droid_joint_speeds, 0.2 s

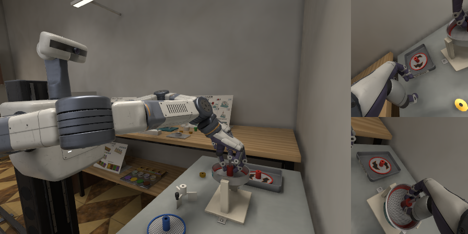R joints 99 1 -97 68 -110 65 -122, 653 114 130, 0 0 -100, 96 26 0, 16, tips 15 30 124, 24 61 126, 7 61 126, -10 42 56, -22 42 51. L joints 114 64 -116 102 75 -55 44, 601 345 122, 0 0 -100, -100 0 0, 41, tips 15 -19 124, 24 -75 125, 7 -75 125, -10 -40 66, -21 -39 59. Torso joints 567. Base. Camera 685 -458 393, -36 92 -15, 93 35 -4

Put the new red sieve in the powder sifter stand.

[0.07, 0.00, 0.05, -0.01, 0.07, 0.06, -0.05, 0.68, 0.000, -0.049, -0.003, 0.001, 0.050, -0.001, 0.000, 0.055, -0.003, -0.001, -0.003, 0.008, 0.000, 0.000, 0.000, 0.00, 0.00, 0.00, 0.01, 0.00, 0.00, 0.00, 0.57, 0.000, 0.000, 0.000, 0.000, 0.000, 0.000, 0.000, 0.000, 0.000, 0.000, 0.000, 0.000, 0.000, 0.000, 0.000, 0.000, 0.000, 0.000, 0.00]
